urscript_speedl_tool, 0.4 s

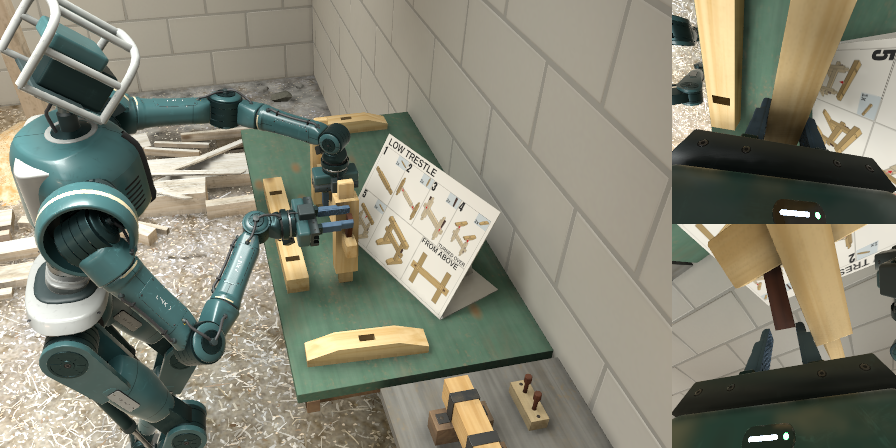R 20 975 1281, 98 2 21, -20 -22 96, 33. L -6 1077 1452, 0 100 0, 98 0 21, 36. Base. Camera 1220, 0 61 79, 100 0 0

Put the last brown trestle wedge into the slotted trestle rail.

speedl(in_tool([-0.036, -0.007, 0.014, -0.01, 0.01, -0.27]), a=5) # right
rq_move(178) # right
speedl(in_tool([0.000, 0.000, 0.000, 0.00, 0.00, 0.00]), a=5) # left
rq_move(255) # left
set_base([0.000, 0.000, 0.000])
